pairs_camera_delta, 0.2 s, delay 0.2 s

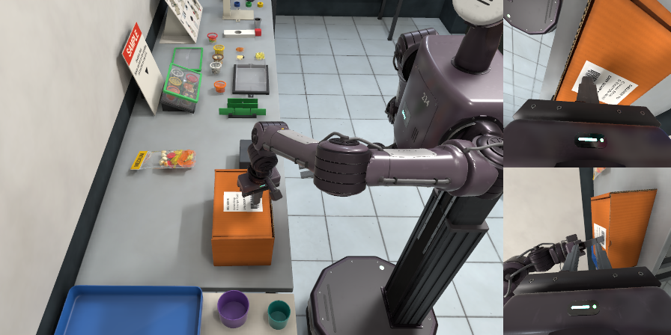R 151 8 1189, -97 18 14, 23 68 70, 30. L 13 95 1212, -7 60 80, -92 27 -28, 0. Base. Camera 1078, 2 -70 -71

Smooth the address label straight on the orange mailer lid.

R: position x=-2 y=+0 z=+1 rotation rx=+0.0 ry=+0.1 rz=-0.1 | L: position x=-1 y=+3 z=+3 rotation rx=+0.1 ry=+0.0 rz=+0.0 grip=+1 | base forward=+0 left=+0 turn_left=+0.0
